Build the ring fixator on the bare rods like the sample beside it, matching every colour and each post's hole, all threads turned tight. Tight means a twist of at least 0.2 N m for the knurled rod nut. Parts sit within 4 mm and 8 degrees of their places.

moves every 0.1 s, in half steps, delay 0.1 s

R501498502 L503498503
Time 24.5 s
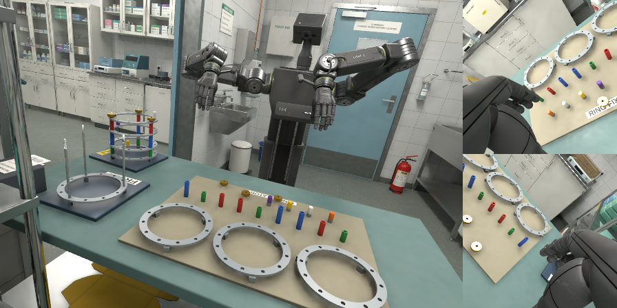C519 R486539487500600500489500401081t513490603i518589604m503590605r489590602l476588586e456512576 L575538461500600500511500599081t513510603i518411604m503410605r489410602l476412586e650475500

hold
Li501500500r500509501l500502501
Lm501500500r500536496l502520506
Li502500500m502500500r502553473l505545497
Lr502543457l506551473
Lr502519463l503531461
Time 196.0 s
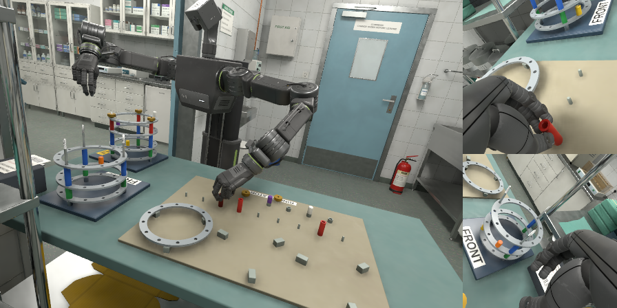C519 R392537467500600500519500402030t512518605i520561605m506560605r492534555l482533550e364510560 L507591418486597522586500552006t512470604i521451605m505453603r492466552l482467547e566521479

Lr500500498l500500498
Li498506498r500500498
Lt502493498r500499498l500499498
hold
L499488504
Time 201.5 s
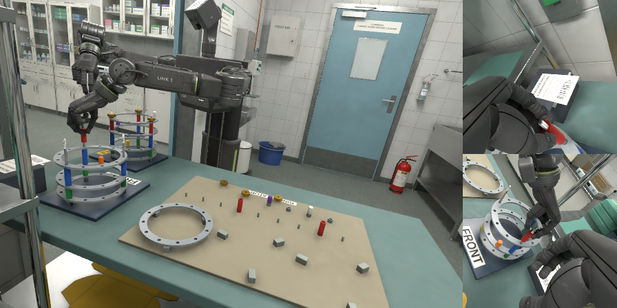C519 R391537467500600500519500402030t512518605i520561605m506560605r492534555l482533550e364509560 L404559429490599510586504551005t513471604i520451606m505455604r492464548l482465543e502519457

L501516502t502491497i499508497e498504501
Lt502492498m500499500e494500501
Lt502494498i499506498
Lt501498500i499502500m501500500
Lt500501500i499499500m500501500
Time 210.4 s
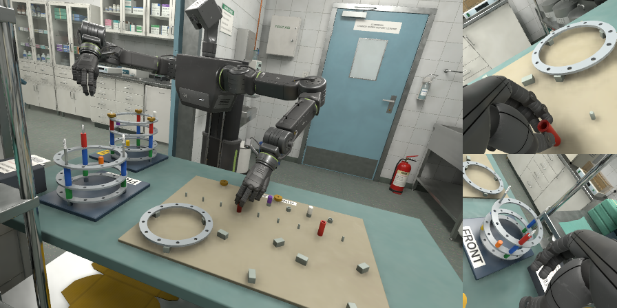C519 R392537467500600500519500402030t512518605i520561605m506560605r492534555l482533550e364509560 L520590414475597508532500595007t512470604i521450605m505451604r492465548l482466544e575516489

L456410496500500498500
L420412492499500498500
L390424487499500496500
L371438482t502491497i498506497m500503498r500499499
L363444481499500496500t502490497m500504498
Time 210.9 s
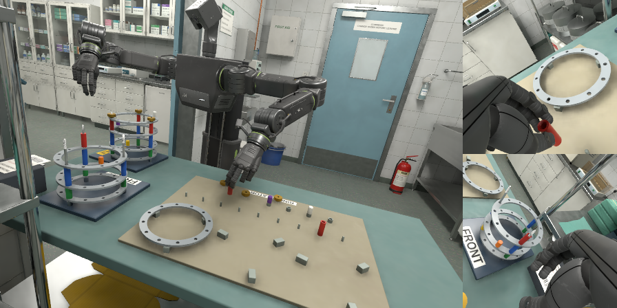C519 R392537467500600500519500402030t512518605i520561605m506560605r492534555l482533550e364509560 L509575412477597508532500595007t512470604i521450606m505450605r491465548l482465544e574516487

L360446482i498507497l500499499
L359446482497500497500t502491497i499506498m500502499e416510421
L358448484497500497500t502493498i499505499m500501500e405500421
L359448482497500497500e394498426
L359448482e389496431
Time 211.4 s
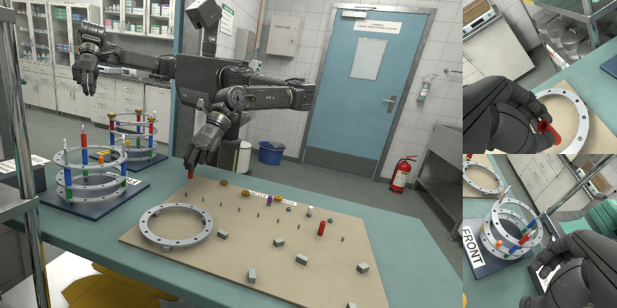C519 R392537467500600500519500402030t512518605i520561605m506560605r492534555l482533550e364509560 L479564407479598507532500595007t512470604i520450606m505451604r491464547l482464543e555518469

L359446482497500497500m500502499
L358446484497500497500
L358446484497500495500t502492498i499507498m500503499
L360448484t502490497i499507497
L358448484m500503498
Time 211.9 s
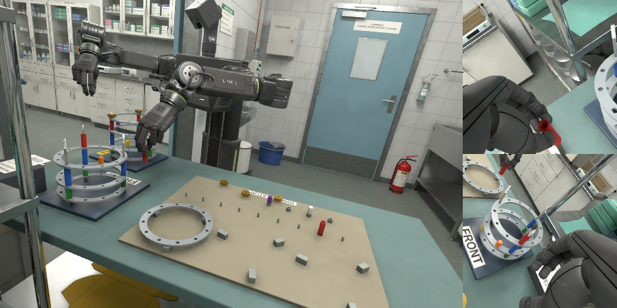C519 R392537467500600500519500402030t512518605i520561605m506560605r492534555l482533550e364509560 L450554403482598506532500595007t513470604i520450606m505451604r491464547l482464543e530516458

L358448484499498498500
L358448484497500497500
L362450484497500497500e329466510
L370454484497500497500
L400476489
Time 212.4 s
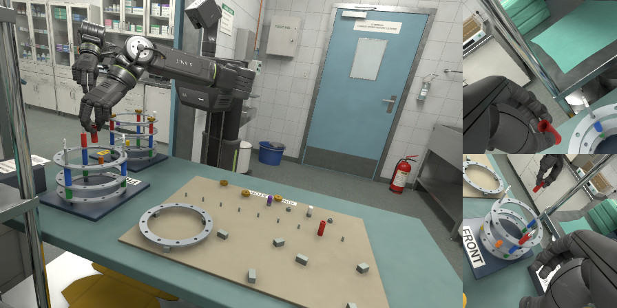C519 R392537467500600500519500402030t512518605i520561605m506560605r492534555l482533550e364509560 L422544398484599506532499595007t513470604i520450605m505451604r491464547l482464543e498511458

L433498495
L467510499
Lt501491497i499505498m499502499
Lt501493498i499505499m500501500
L501502502498500500500
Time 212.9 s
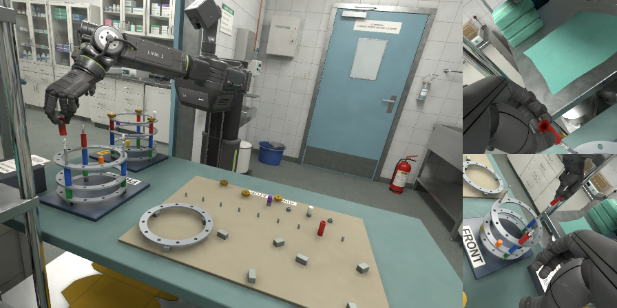C519 R391537467500600500519500402030t512518605i520561605m506560605r492534555l482533550e364509560 L411543397485599505532500595007t513470604i520450605m505451604r491464547l482464543e487510461

L501500502
Lm500502499
hold
L503498503499500504500
L505498505500500508500
